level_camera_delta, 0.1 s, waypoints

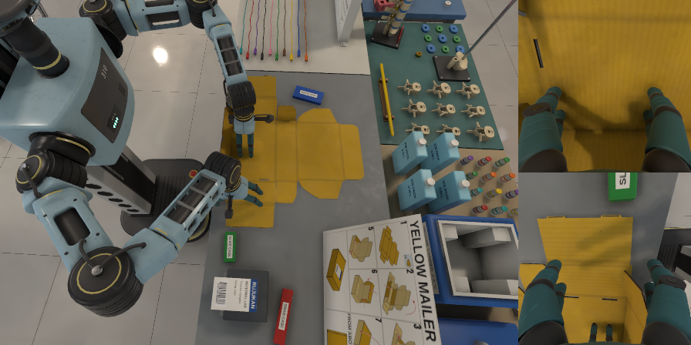R -70 782 252, 9 100 0, -100 9 3, 112, tips 19 -66 131, 19 66 131, -19 68 131, -19 -66 131. L -51 811 483, 1 100 0, -3 0 -100, 112, tips 19 66 132, 19 -67 131, -19 -67 131, -19 66 131. Base. Camera 825, -1 92 40, 100 1 0

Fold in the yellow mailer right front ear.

R560490520500499499499t500500500i500500500m500498501r500500501 L500506500499500501499t500500499i500502501m500502501r500500500 B500500500
